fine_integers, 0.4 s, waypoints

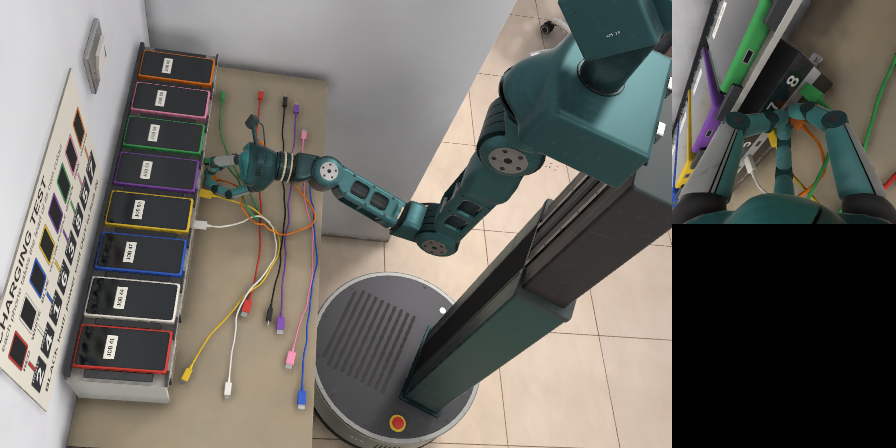R 574 104 70, 80 27 -54, -46 -31 -83, 4, tips 0 -3 147, 12 7 152, -11 7 152. Base. Camera 205 733 1228, 7 -49 -87, -89 -41 17
57418,10450,6981,-19185,11792,-7913,360,0,-286,14716,1240,716,15248,-1136,656,15157,0,0,0

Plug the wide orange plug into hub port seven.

57435,10461,6983,-19183,11794,-7917,0,0,-607,14829,144,118,14648,-135,55,14657,-17,1,-3
